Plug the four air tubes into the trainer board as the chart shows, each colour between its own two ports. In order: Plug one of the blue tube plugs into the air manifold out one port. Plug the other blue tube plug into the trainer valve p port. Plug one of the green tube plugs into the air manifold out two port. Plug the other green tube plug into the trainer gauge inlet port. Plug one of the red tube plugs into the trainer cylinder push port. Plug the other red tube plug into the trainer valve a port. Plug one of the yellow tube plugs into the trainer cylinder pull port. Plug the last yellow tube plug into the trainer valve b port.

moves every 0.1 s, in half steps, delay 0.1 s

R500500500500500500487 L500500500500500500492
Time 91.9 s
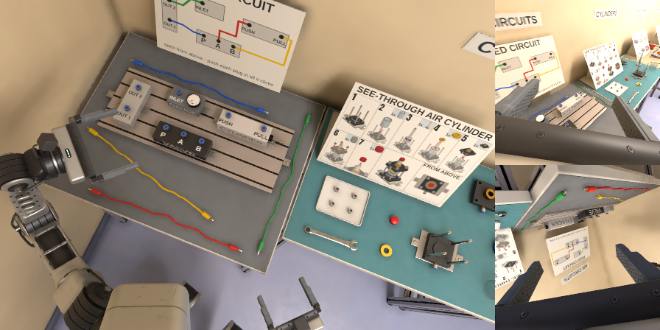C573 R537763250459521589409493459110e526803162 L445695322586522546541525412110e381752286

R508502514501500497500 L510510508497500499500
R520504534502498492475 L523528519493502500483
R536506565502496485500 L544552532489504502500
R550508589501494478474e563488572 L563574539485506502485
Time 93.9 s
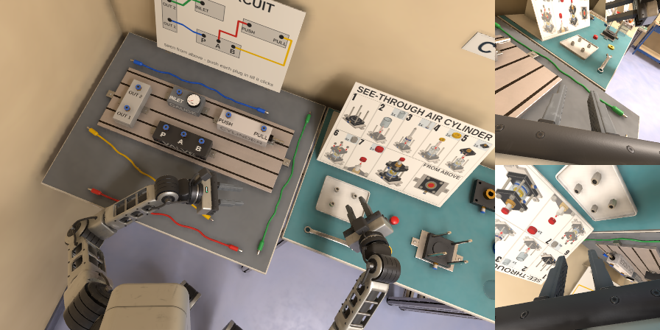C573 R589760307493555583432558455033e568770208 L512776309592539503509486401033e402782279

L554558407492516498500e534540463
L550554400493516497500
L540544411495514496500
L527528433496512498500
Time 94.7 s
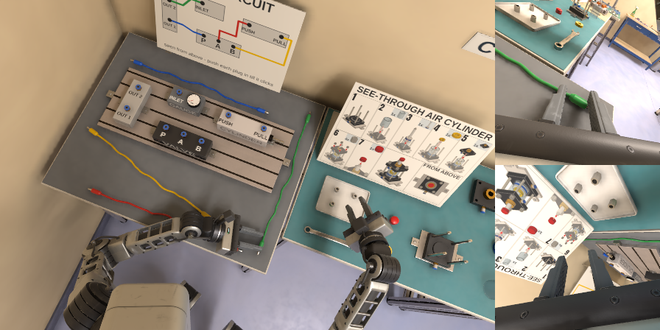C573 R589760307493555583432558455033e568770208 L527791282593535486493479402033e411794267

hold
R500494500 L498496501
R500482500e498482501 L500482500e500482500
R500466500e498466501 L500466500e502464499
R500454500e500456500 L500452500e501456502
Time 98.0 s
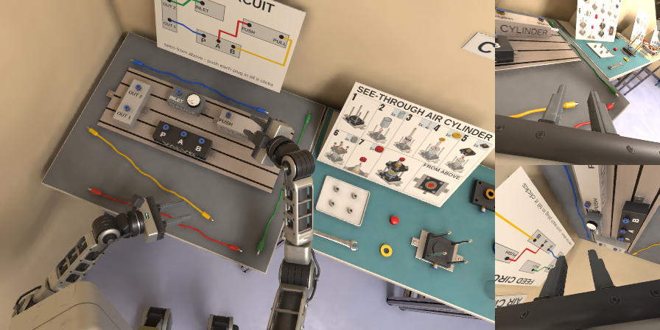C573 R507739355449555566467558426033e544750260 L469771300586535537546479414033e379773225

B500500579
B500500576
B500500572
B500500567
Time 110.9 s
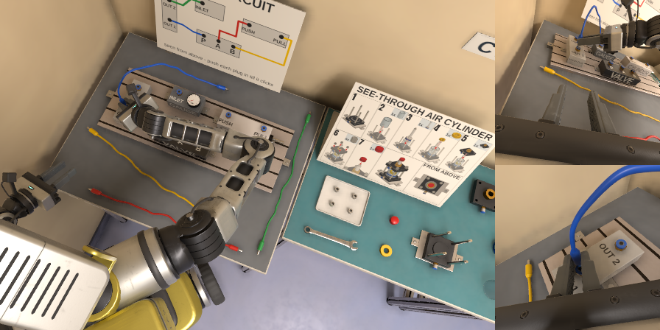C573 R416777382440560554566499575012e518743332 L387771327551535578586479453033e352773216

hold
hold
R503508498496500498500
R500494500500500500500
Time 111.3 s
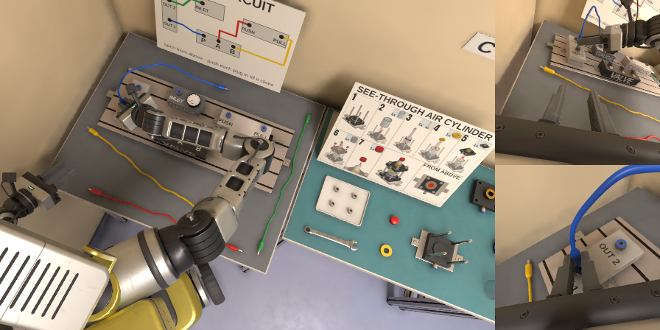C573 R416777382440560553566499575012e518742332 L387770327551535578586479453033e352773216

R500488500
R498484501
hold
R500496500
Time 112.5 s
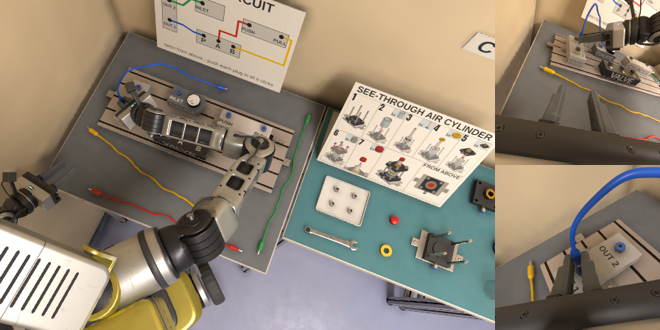C573 R416775382440560554566499575012e518742333 L387770327551535578586479453033e352773216

hold
hold
hold
hold
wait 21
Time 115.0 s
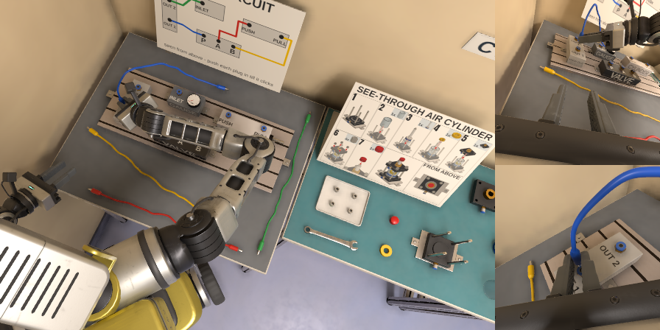C573 R416775382440560553566499575012e518742333 L387771327551535578586479453033e352773216

hold
hold
hold
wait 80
R505502497504500507500
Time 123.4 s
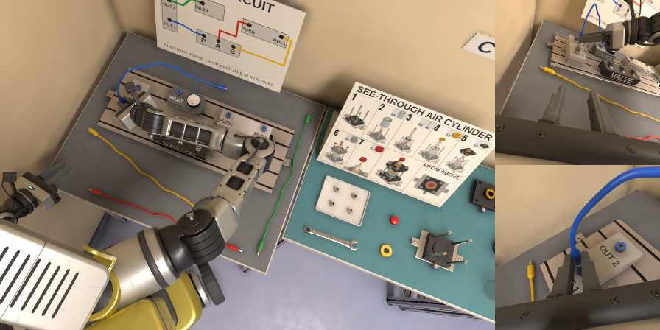C573 R416775382440560554566499575012e518742333 L387771327551535578586479453033e352773216

R509504492509500511500
R509506492509500511500
R504506495508500509500
R502510499
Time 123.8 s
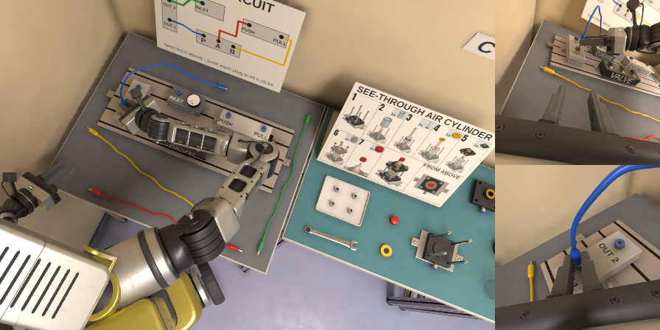C573 R417776381436553556566500575012e521743330 L387771327551535578586479453033e352773216

R502512499
R500514500
R500520500
R502524499
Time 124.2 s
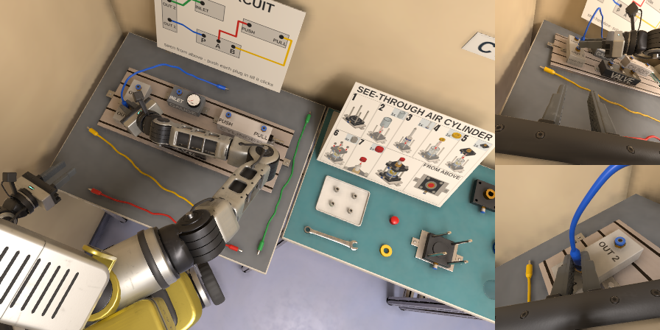C573 R417778381435550557566499575012e522745328 L387770327551535578586479453033e352773216

R502524499
R502514499
R502508499
hold
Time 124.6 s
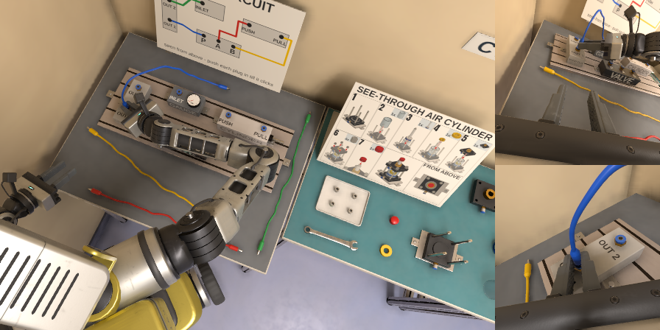C573 R417779381435550558566499575012e522746328 L387771327551535578586479453033e352773216

hold
hold
R500500500500500500500
hold
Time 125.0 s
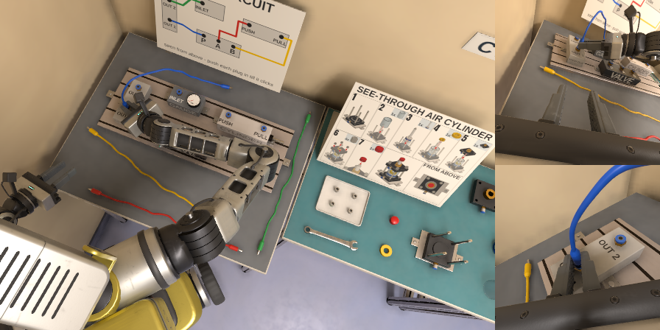C573 R417779381435550557566499575012e522746328 L387771327551535578586479453033e352773216

hold
hold
R500500500500500500513
hold
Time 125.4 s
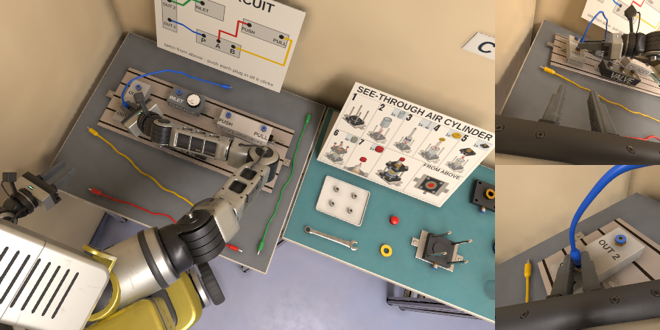C573 R417779381435550558566499575012e522746328 L387771327551535578586479453033e352773216

hold
hold
hold
R500496500
R500490500500500500475
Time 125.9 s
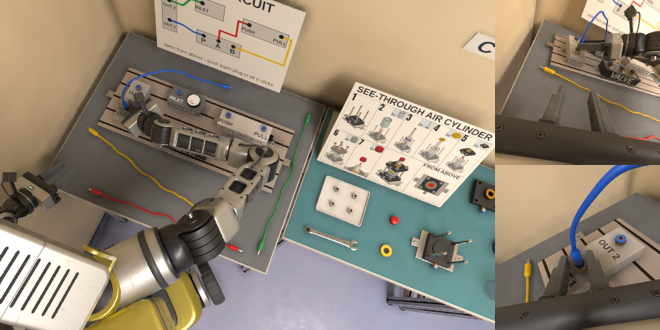C573 R417779381435550557566499575025e522746328 L387771327551535578586479453033e352773216

R502488499
hold
hold
hold
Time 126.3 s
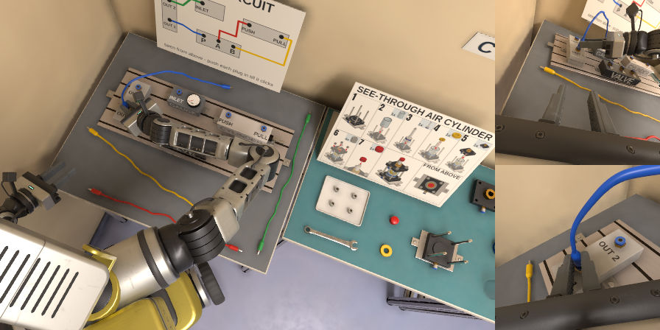C573 R417778381435550557566500575012e522745328 L387771327551535578586479453033e352773216

hold
hold
R499498498499500498500
R499502498498500497500
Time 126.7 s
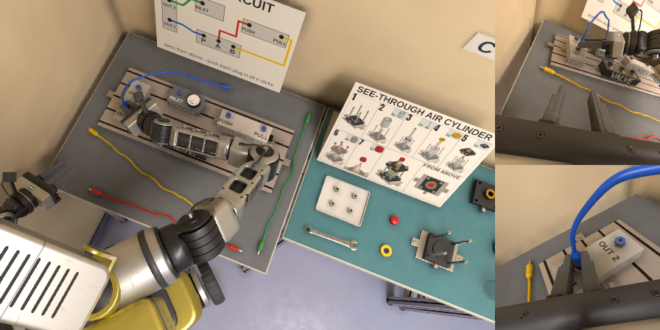C573 R417778381435550557566500575012e522745328 L387771327551535578586479453033e352773216

R501512497
R502522496
R502534496497500499500
R502544496
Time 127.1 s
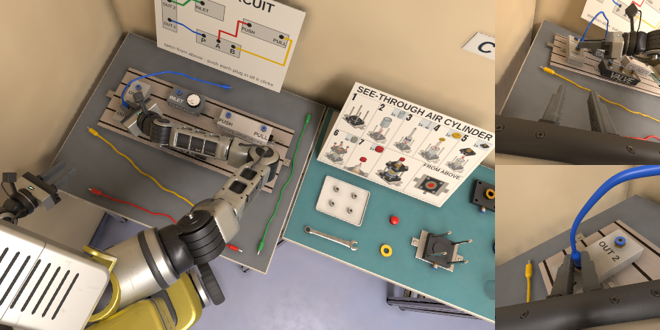C573 R417778381435549558566499575012e522746328 L387770327551535578586479453033e352773216

R502542496
R502534496
R501522497
R501510497
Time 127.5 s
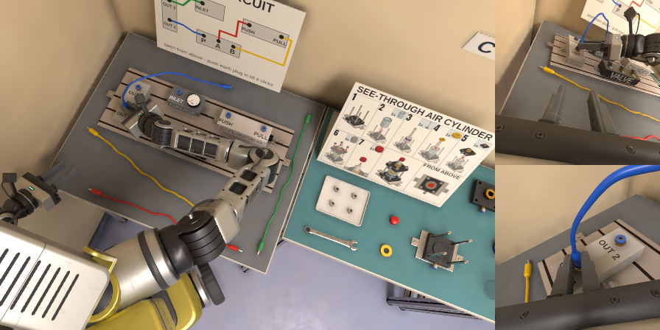C573 R417779381435548558566499575012e522747327 L387770327551535578586479453033e352773216

R499504498
R499500498
R499498498
hold
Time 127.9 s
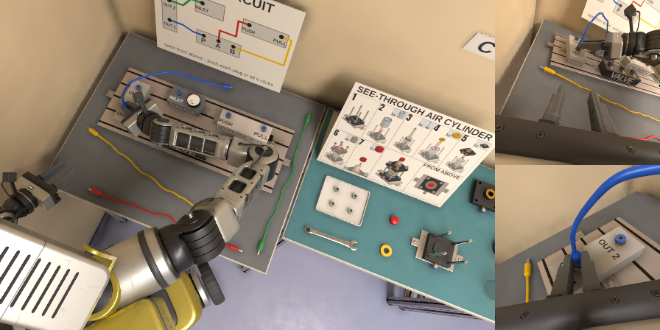C573 R417779381436551557566500575012e521746328 L387771327551535578586479453033e352773216

hold
hold
hold
hold
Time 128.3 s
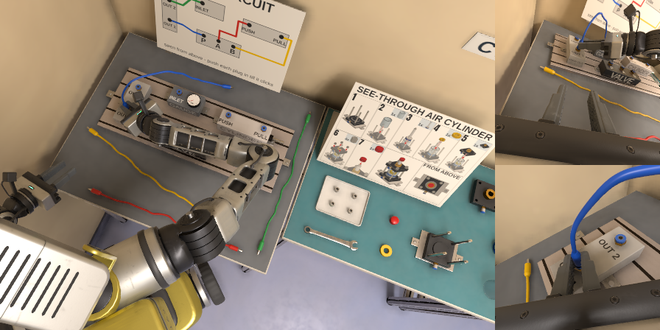C573 R417779381436552557566500575012e521745328 L387771327551535578586479453033e352773216

hold
hold
hold
R501498497500500500521
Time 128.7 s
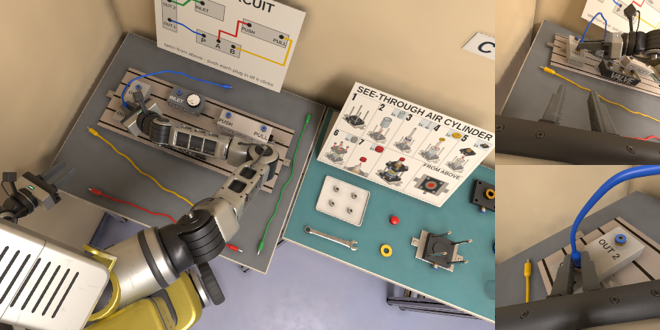C573 R417779381436552557566500575012e521745328 L387771327551535578586479453033e352773216

hold
hold
hold
R505498497
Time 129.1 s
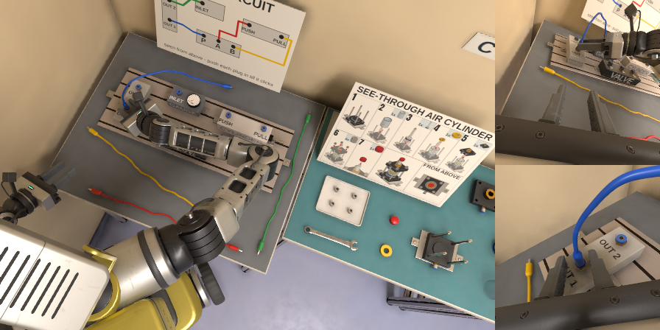C573 R417779381436552557566500575033e521745328 L387770327551535578586479453033e352773216

R522486482
R537474469498500501500
R532476472490504506500
R520484479478506511500
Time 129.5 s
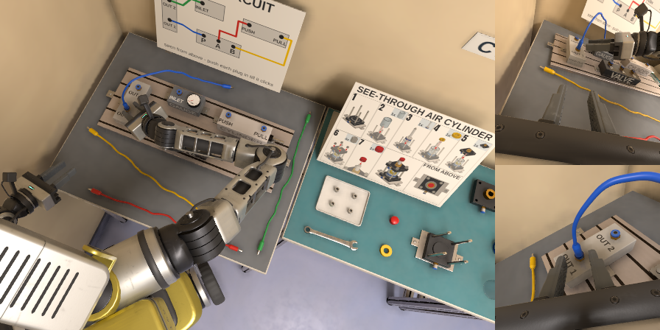C573 R423775376436552556567501575033e526742327 L387770327551535578586479453033e352773216

R518482480467510515500
R522474478459514517500
R522470475456516517500
R521468476454516516500
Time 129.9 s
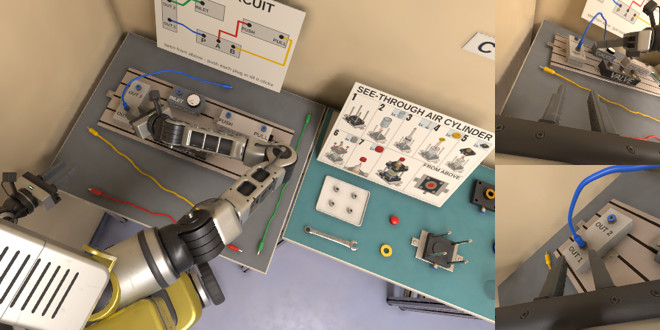C573 R427771371434558548571527565033e532736326 L387771327551535578586479453033e352773216

R517464478454516516500
R517460481455516515500
R515460482454518513500
R511456484454518513500
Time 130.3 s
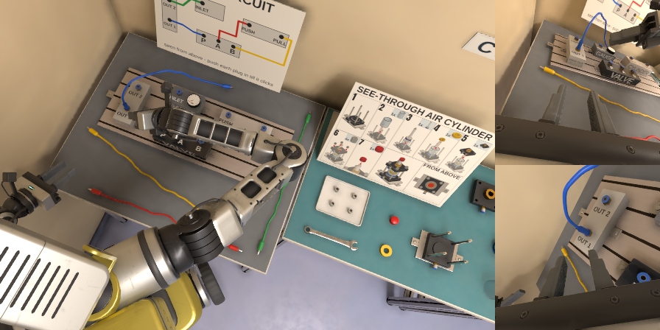C573 R431763367432565535573554541033e536729325 L387771327551535578586479453033e352773216

R510454485453518511500
R507452489455518510500
R505462492465514507500
R503474493476508503500
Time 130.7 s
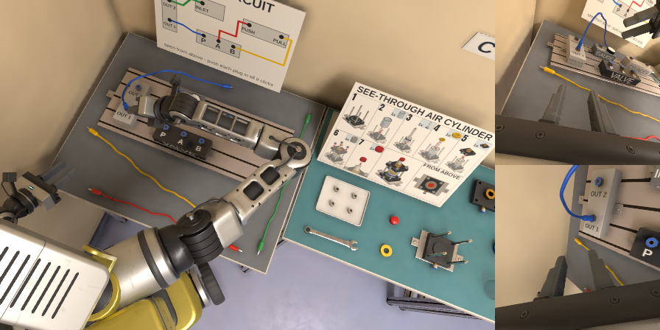C573 R433753364431569522572569510033e538725325 L387771327551535578586479453033e352773216

R501486497489504502500
hold
R500502500500500500500
hold
hold
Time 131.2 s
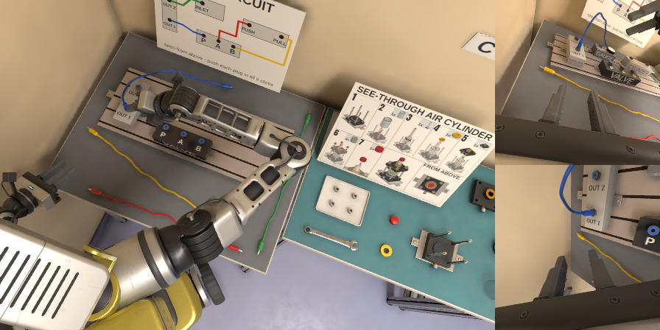C573 R433750363431570519571570502033e537724326 L387771327551535578586479453033e352773216

B500500495
B500500486
B500500475
B500500466
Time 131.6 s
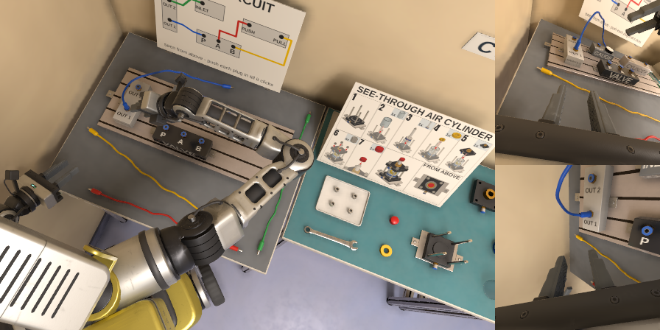C573 R437750364431570520571570501033e539724324 L389771328554535577584479451033e352773217

B500500458
R503500501 L501500502 B500500450
L503500501 B500500442
B500500436
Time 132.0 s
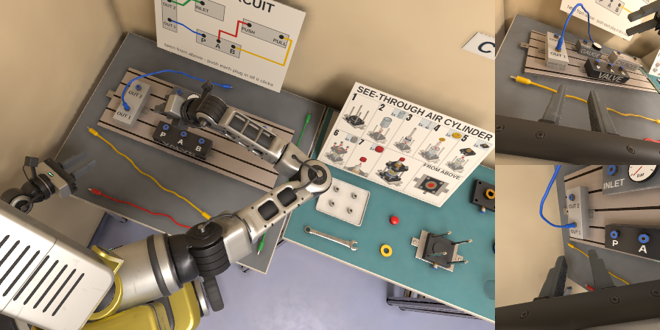C573 R455750363435570530571570491033e549724312 L402771335564535569577479440033e350773229

B500500430
B500500426
B500500423
R502500499 B500500421
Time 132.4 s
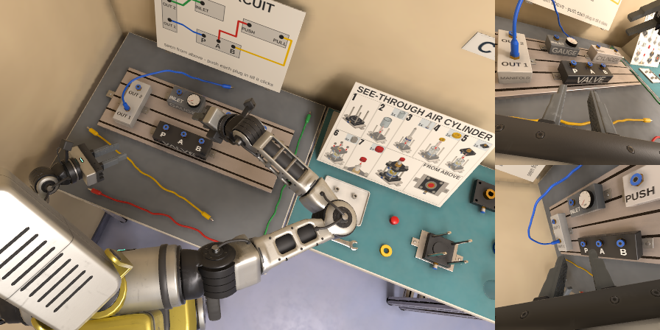C573 R482750358442570543567570476033e563724288 L425771342577535554562479425033e351773248

L500500500 B500500419
B500500419
B500500421
B500500423
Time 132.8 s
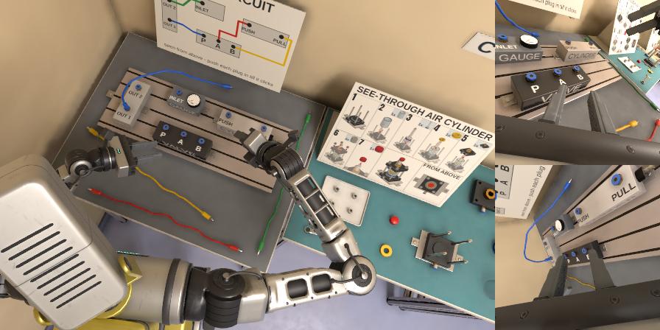C573 R511750345455570556559570460033e572723257 L451771343588535533542479412033e357773271

B500500427
B500500431
R498500501 B500500437
B500500444
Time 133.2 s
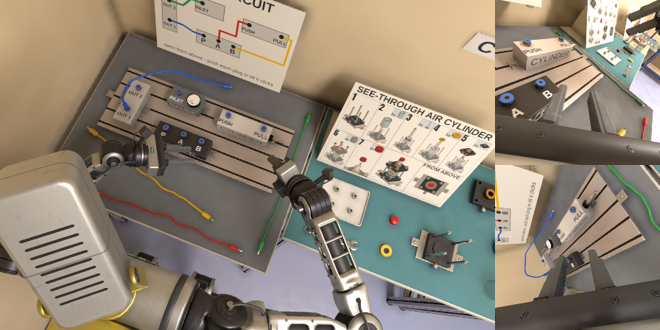C573 R533750328468570564549570449033e573723228 L475771339593535513522479405033e367773289

B500500452
L498500501 B500500460
B500500468
R498500501 L498500501 B500500477
